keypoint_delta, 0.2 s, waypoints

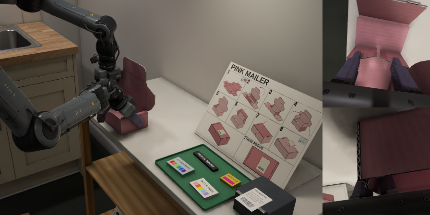R -69 692 1228, 50 79 36, -59 -1 81, 18. L -199 652 1369, -1 100 0, 82 1 58, 59. Base. Camera 726, 1 46 89, 100 -3 0

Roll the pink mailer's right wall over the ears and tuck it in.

R499503495497501503503501495 L493515495504500504497500499 B500500500
